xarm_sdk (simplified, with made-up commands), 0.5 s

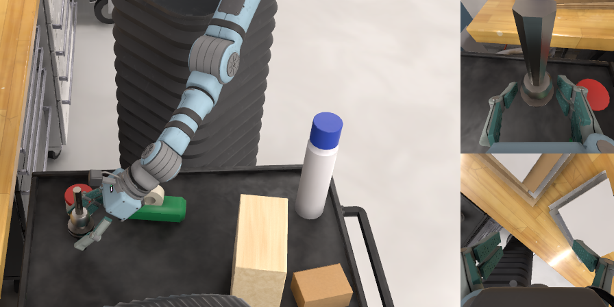R 553 -212 181, 0 0 -100, 0 -100 0, 120. L 622 240 4, 54 -44 -72, -64 -77 0, 72. Camera 1211 999 1183, -58 -40 -71, -63 77 7
right.set_servo_cartesian([553.0, -211.7, 181.2, 180.0, 0.1, 0.0])
right.set_gripper_position(850)
left.set_servo_cartesian([622.1, 239.9, 4.5, -179.9, -44.0, -39.5])
left.set_gripper_position(507)

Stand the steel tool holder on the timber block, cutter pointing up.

left.set_servo_cartesian([622.5, 240.0, 4.3, -179.9, -44.0, -39.6])
left.set_gripper_position(224)
